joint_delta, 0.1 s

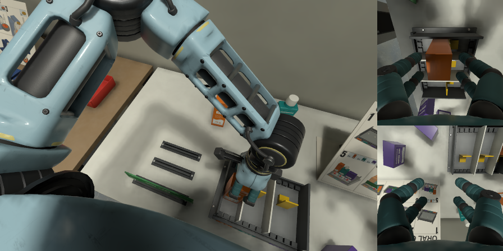R joints 118 87 -100 129 103 -103 -47, 346 -329 1153, 0 0 -100, -1 100 0, 49, tips 19 -33 132, 19 32 132, -19 32 132, -19 -32 132. L joints 116 -2 -117 112 -71 56 101, 289 -60 1011, -2 0 -100, 100 -1 -2, 57, tips 19 37 131, 19 -37 131, -19 -37 131, -19 37 131. Torso joints 797. Base. Head 22 57. Camera 118 23 1484, 51 20 -84, 37 -93 0

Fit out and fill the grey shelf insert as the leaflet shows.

R468401487461494556530529t500487500i500515500m500515500r500485500 L544573539544542545469499t500500500i500500500m500501500r500500500
